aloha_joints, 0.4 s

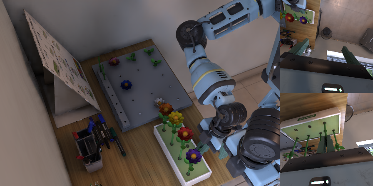R joints 77 14 -95 102 43 -85 92, 425 0 137, 39 0 -92, 0 100 0, 6. L joints 119 35 -90 83 -75 103 -130, 501 208 466, 0 0 -100, 0 100 0, 110. Torso joints 508. Base. Camera 812 362 1178, -24 -53 -81, -91 41 -1
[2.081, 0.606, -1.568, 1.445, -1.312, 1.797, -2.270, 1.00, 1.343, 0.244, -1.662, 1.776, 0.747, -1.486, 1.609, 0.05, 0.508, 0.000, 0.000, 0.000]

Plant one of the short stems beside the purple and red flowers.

[2.081, 0.606, -1.568, 1.446, -1.312, 1.797, -2.270, 1.00, 1.333, 0.246, -1.667, 1.769, 0.736, -1.476, 1.608, 0.00, 0.508, 0.000, 0.000, 0.000]
